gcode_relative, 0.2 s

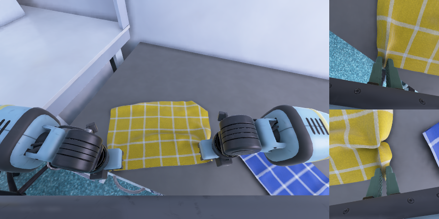R 357 -153 775, 12 2 -99, 11 -99 0, 9. L 324 171 775, 12 1 -99, 10 -100 0, 10. Base. Head 0 54. Camera 199 0 1265, 58 0 -81, 0 -100 0

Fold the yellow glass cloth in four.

T1 G91 G1 X0.6 Y-2.4 Z2.0 A0.0 B0.0 C0.0 S24.5
T2 G91 G1 X-0.2 Y3.7 Z1.7 A-0.1 B0.0 C0.0 S24.6
